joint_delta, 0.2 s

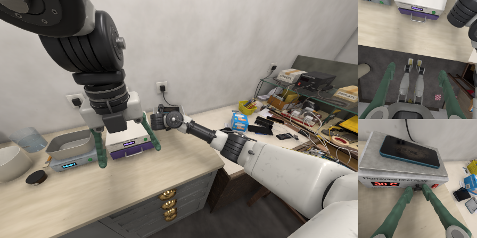R joints 81 13 -52 77 -31 -95 -109, 780 -221 37, 60 -47 -65, -20 -87 44, 27. L joints 156 6 -94 105 -79 36 -168, 434 11 279, 0 0 -100, 0 -100 0, 124. Torso joints 445. Head -22 38. Camera 202 -32 548, 73 -30 -61, -37 -93 0

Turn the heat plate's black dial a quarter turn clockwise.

R501499499499500501500485 L500502500501500500499500
